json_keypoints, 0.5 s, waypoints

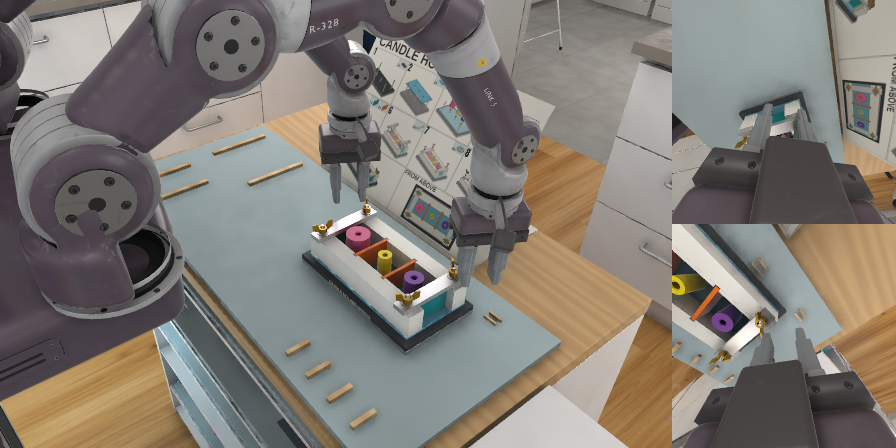R 522 -267 109, 1 1 -100, 86 -51 0, 33. L 500 7 108, 0 0 -100, 86 -51 0, 33. Base. Camera -27 -658 687, 48 64 -61, 80 -60 0
{"right": {"points": [520.7, -267.9, 228.6, 498.8, -253.5, 108.5, 544.6, -280.5, 108.7]}, "left": {"points": [500.1, 7.7, 228.2, 523.2, -6.2, 108.3, 477.5, 20.9, 108.1]}, "base": [0.0, 0.0, 0.000]}

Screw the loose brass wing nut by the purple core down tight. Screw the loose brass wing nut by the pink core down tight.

{"right": {"points": [512.7, -232.0, 220.4, 488.8, -220.8, 100.4, 537.6, -242.7, 100.5]}, "left": {"points": [507.4, -27.8, 220.6, 533.1, -38.5, 100.8, 484.1, -16.8, 100.4]}, "base": [-0.1, 0.0, 0.000]}
